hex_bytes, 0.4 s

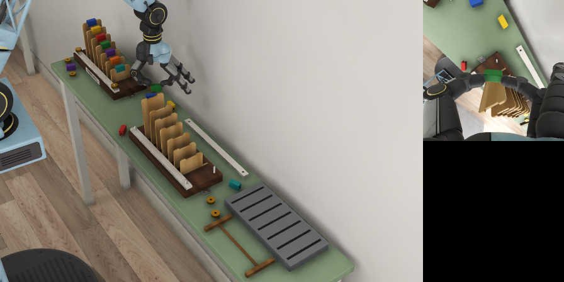R -188 1103 1644, 1 100 1, 100 0 -9, 29, tips 0 -28 158, 30 117 163, 0 24 160, -30 112 166. Base. Camera 1284, 0 63 77, 100 0 0

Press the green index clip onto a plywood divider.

51791E5EA7F27F5487E7C80081B7F28007D481D8007D77EC8007E480E800800800
